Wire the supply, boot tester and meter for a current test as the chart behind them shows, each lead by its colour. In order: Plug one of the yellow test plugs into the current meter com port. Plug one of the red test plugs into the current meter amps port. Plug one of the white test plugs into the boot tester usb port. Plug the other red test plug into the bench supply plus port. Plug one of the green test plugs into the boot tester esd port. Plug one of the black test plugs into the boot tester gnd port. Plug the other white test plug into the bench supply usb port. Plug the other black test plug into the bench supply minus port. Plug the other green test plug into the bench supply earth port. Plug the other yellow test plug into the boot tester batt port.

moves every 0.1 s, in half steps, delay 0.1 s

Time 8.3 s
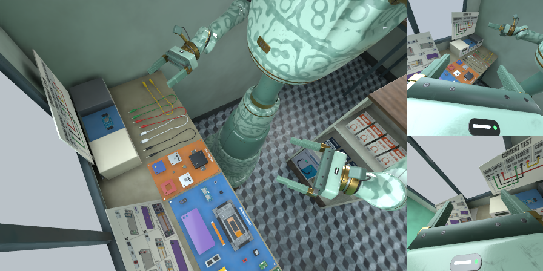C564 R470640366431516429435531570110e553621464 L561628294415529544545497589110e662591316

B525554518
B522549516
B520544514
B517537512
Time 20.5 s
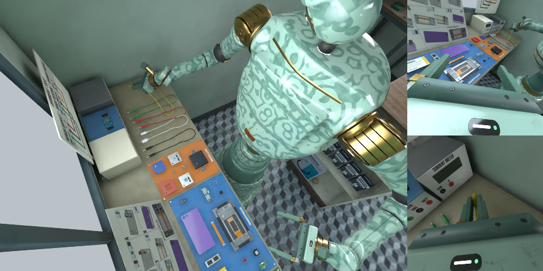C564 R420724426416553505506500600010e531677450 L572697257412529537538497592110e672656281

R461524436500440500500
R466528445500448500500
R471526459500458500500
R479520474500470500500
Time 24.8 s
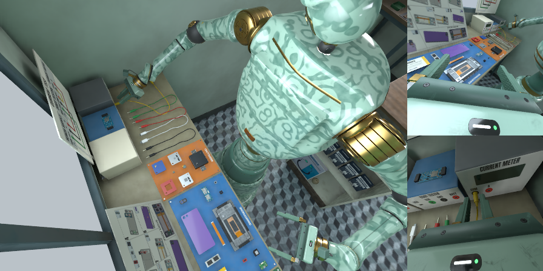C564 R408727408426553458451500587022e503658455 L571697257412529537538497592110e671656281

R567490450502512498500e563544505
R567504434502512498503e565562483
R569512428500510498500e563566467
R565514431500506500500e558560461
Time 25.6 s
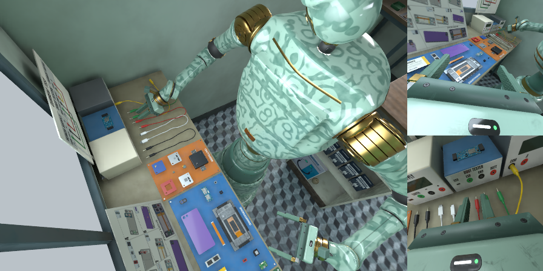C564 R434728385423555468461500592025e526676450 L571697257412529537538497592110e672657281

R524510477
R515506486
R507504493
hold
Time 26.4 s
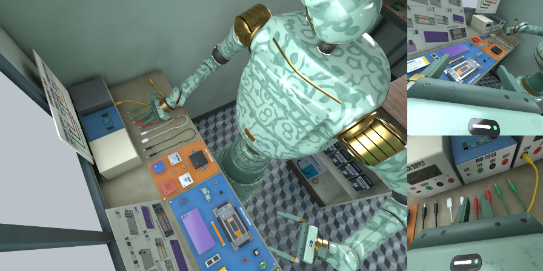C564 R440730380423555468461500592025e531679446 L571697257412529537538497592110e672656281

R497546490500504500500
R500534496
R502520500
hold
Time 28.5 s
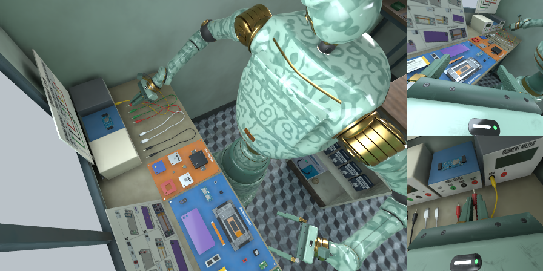C564 R422724403426555461453500588010e516661461 L571697257412529537538497592110e672656281

R433520568
R441530549
R451532532
R466526516
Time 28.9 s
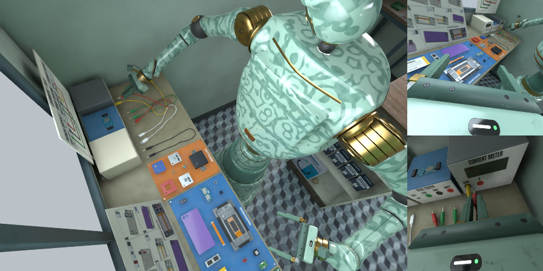C564 R409728416427555459452500587010e505655459 L571697257412529537538497592110e672656281

R479518506500500500500
R488508501
hold
R500500500
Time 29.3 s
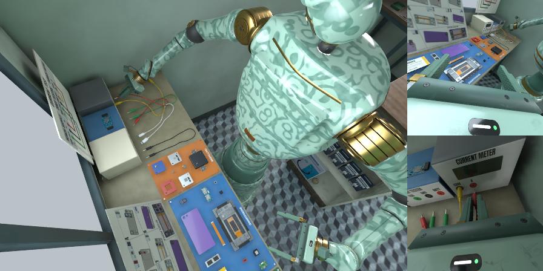C564 R405731417427554459452500588010e501657453 L571697257412529537538497592110e672656281

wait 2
R494500497
R489498493
R485498492
R487498493
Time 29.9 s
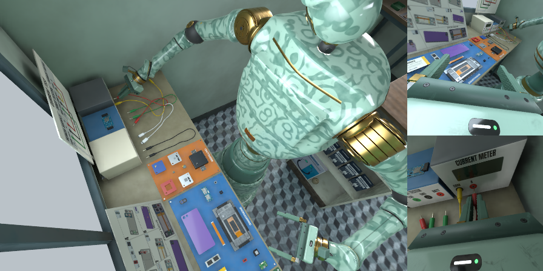C564 R404731417427554459452500588010e499657452 L571697257412529537538497592110e672656281

R485498492
R483498490
R479500488500500502500
R476498487
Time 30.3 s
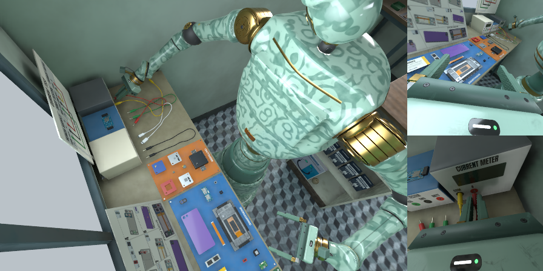C564 R401731415427555459452500588010e497657449 L572697257412529537538497592110e672656281

R481498488498500502500
R481498490498500504500
hold
hold
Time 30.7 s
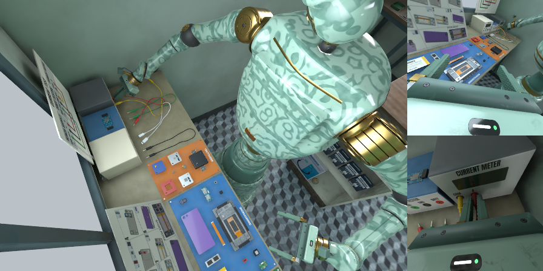C564 R399731414427554459451500587010e495657447 L572697257412529537538497592110e671656281

hold
R494498497498500502500
R498498498498500500500
R502498500500500500500
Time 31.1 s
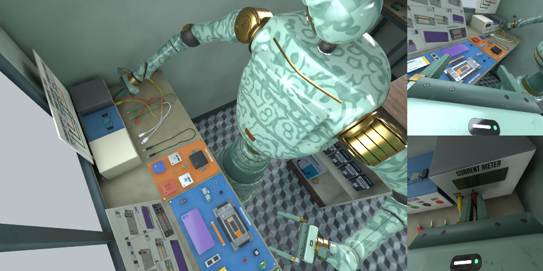C564 R399731414427554459451499587010e495657447 L572697257412529537538497592110e672656281

R504498502
hold
hold
R504498500500500500512
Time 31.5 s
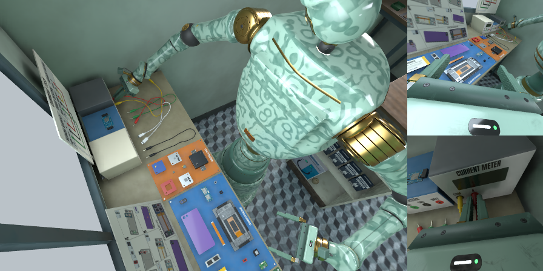C564 R399731414427555459451499587010e495657448 L571697257412529537538497592110e672656281

hold
hold
R502500502
R502498502
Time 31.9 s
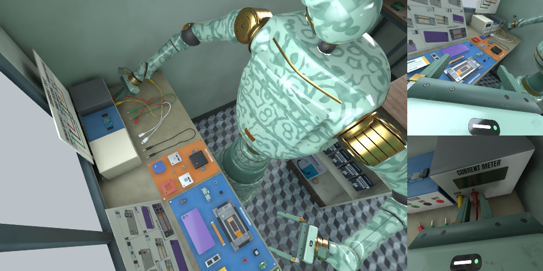C564 R399731414427555460451499587022e496657448 L572697257412529537538497592110e672656281

R513482505
R525462505
R542450493
R551450472
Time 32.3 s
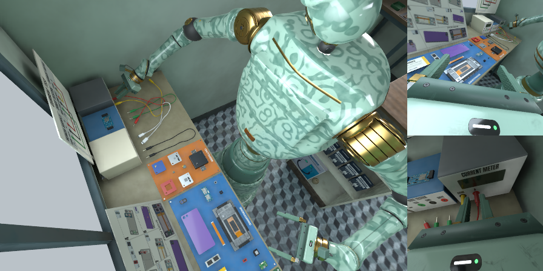C564 R403726415427555460452499587022e498654453 L571697257412529537538497592110e671656281

R558470443500496500500
R559490419500494498505e529522509
R562506409500492498500e527538493
R567512410500492498500e527538489
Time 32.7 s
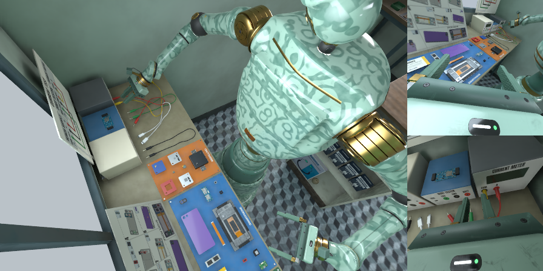C564 R415721402428556458449499586027e505653460 L571697257412529537538497592110e672657281

R567514412500492500500e524540483
R567518412500494498500e523546475
R559520415500494498500e523548469
R550522420
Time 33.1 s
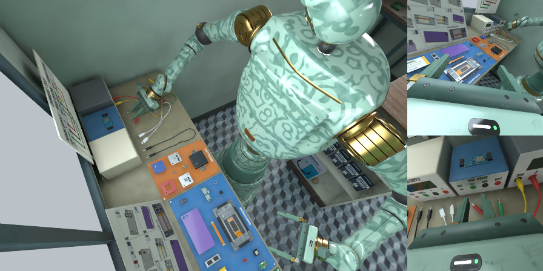C564 R429725383431557455445500584027e510662457 L571697257412529537538497592110e672657281

R539520431500498500500
R532518444
R522514461
R511510475
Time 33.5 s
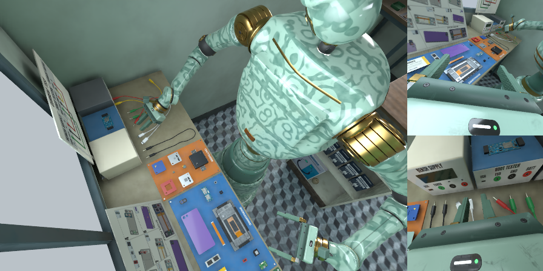C564 R437729370432557454444500583027e514671449 L571697257412529537538497592110e672657281

R505506487
hold
R500502500
hold
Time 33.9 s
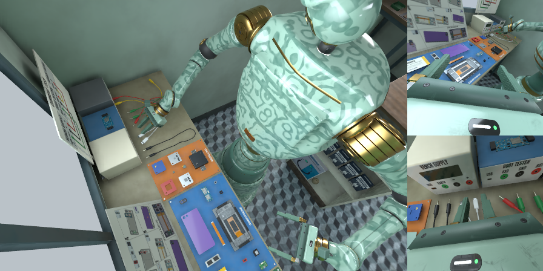C564 R438730368432557454444500583027e515673447 L571697257412529537538497592110e672657281

hold
hold
R499522494500498500494
R499544488500494500500
R499546490
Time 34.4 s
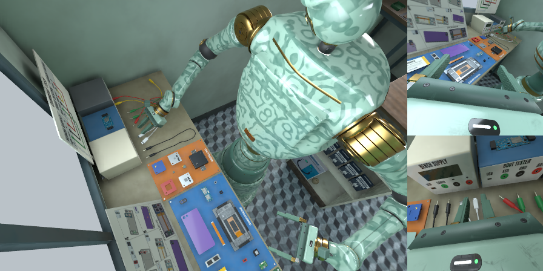C564 R437732367432557454443500582021e515674446 L572697257412529537538497592110e672657281

R500532496
R502518500
R500506502
R500504502
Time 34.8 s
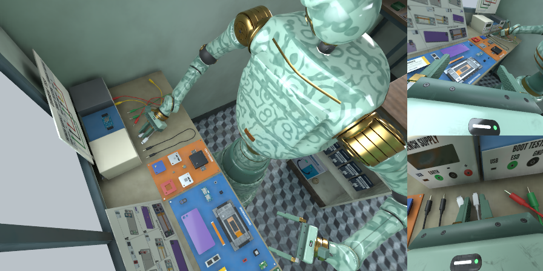C564 R437739366433556452442500581021e516677442 L572697257412529537538497592110e672657281

hold
hold
R500504502502500500479
hold
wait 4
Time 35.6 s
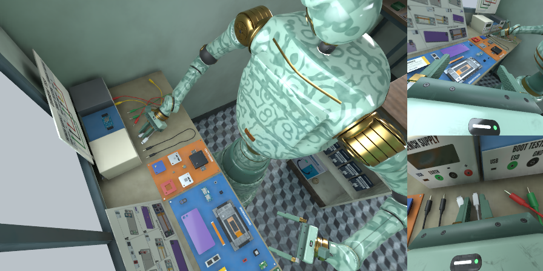C564 R437739366433556452441499581021e516677442 L572697257412529537538497592110e672657281

hold
hold
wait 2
R489482511500508498500
R480462522500514500500
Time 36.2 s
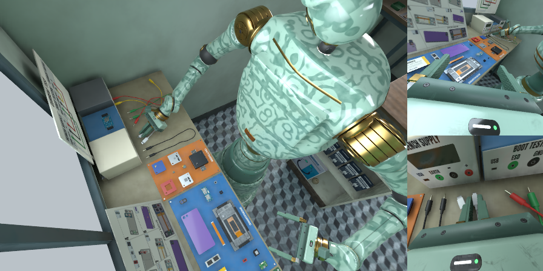C564 R437739366433556452442500581012e516677442 L572697257412529537538497592110e672657281

R467456530500514500500
R459468533500512500500e489488509
R460482524500508502500e488492501
R471494515e490496497
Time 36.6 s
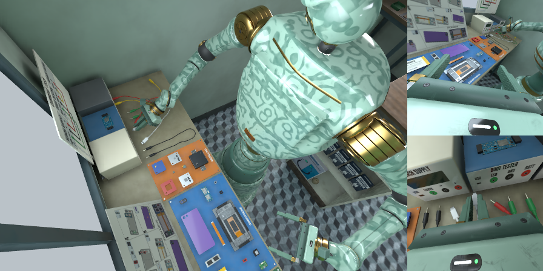C564 R430732372429557459450500586012e514674445 L572697257412529537538497592110e672657281

R485500506500502500500
R494498501
R498500498
hold
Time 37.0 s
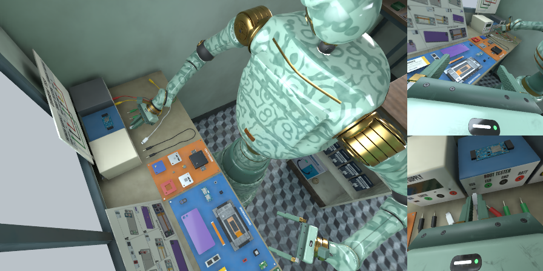C564 R427731373428556460451500587012e512674444 L571697257412529537538497592110e672656281

hold
hold
R496498496500502500500
R491496493500506500500
R487496493
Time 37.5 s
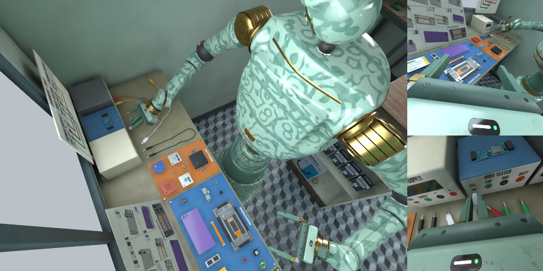C564 R426731372428556460452500588012e512674443 L572697257412529537538497592110e672656281

R487498493
R485498492498500502500
R481498488
R479498488
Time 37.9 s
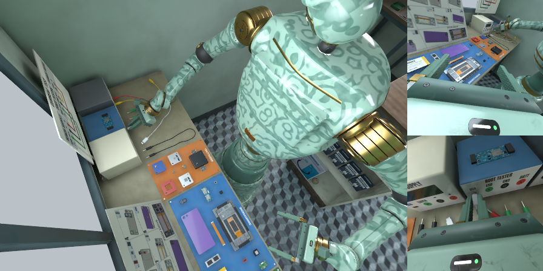C564 R425731371427556461453500588012e511675441 L572697257412529537538497592110e672656281

R479498490498500504500
hold
R483498492
hold
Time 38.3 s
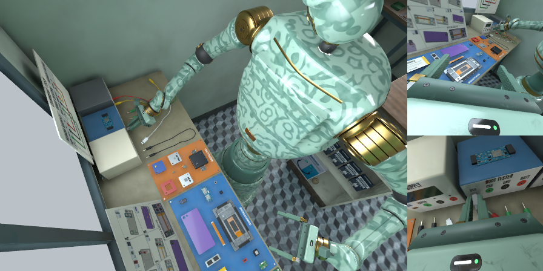C564 R424731371426556461453499588012e511675440 L572697257412529537538497592110e672656281

hold
R481498490
R479498488
hold
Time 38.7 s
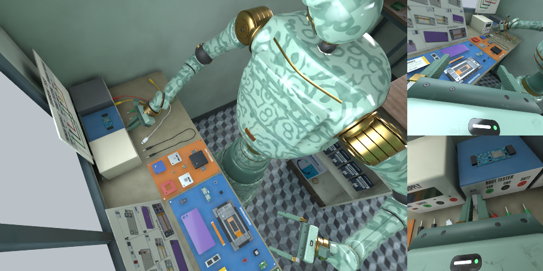C564 R423731371426556461453499588012e510675440 L572697257412529537538497592110e672656281

hold
hold
R489498495
R496498498498500500500
R500498500
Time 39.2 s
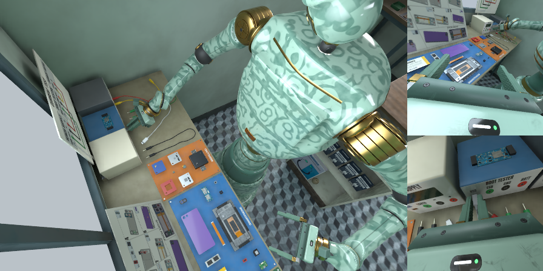C564 R423731371426556461453499588012e510675440 L572697257412529537538497592110e672657281

R504498502500500500500
R504498502500500500500
hold
hold
R504498502500500500512
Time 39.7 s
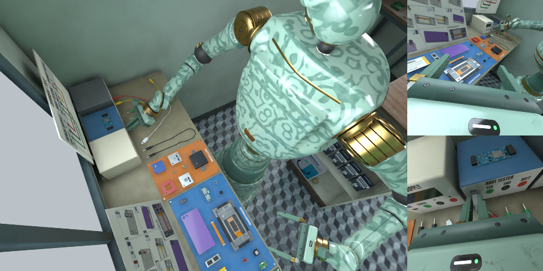C564 R423731371427556461453500588012e510674440 L571697257412529537538497592110e672656281

hold
hold
hold
R502498502500498500500
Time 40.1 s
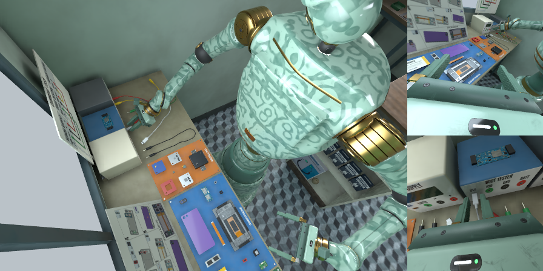C564 R424731371427556461453500588024e511674441 L572697257412529537538497592110e672656281

R509480507500486500500
R520462516500472500500
R525460523500458500500
R525472529500448500500
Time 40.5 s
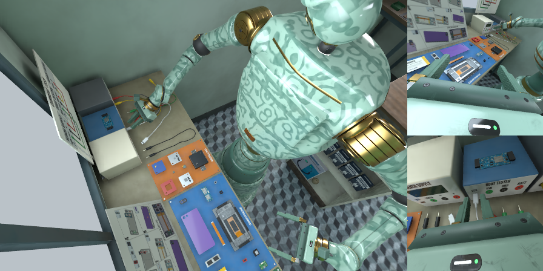C564 R427726373432556452442500581024e508669447 L571697257412529537538497592110e672656281

R518488536500444500500
R509506545500446500497
R498522551500452500500
R491530547502458498500
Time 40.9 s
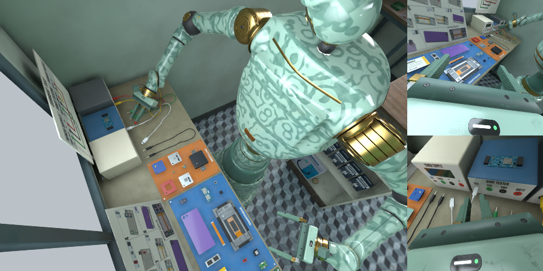C564 R429725381454556431416499555021e496649456 L572697257412529537538497592110e672657281

R492526533502468498500
R496518519502478500500
R499512508
R498504502500496500500
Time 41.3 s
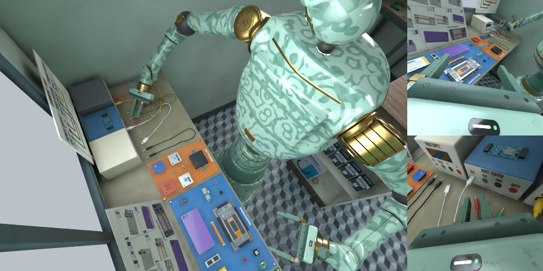C564 R428730387469556423407499537021e490647451 L571697257412529537538497592110e672657281

R500502500
hold
hold
hold
R503510494506504497500
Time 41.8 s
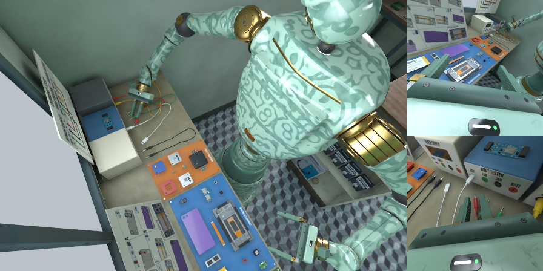C564 R428730387470556423407500536021e490647450 L571697257412529537538497592110e672656281

R507522489510506495500
R507532489511506495500
R505536493510504497500
R502530498
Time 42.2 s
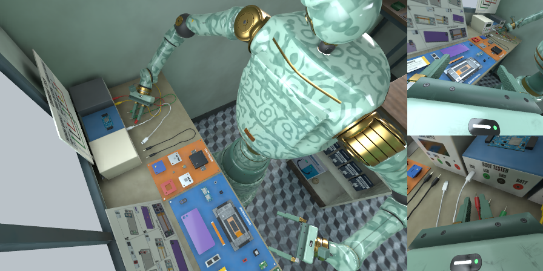C564 R429734385470561427408500539021e489648448 L571697257412529537538497592110e672656281

R502522502
R500512502
R500506500
R500506502
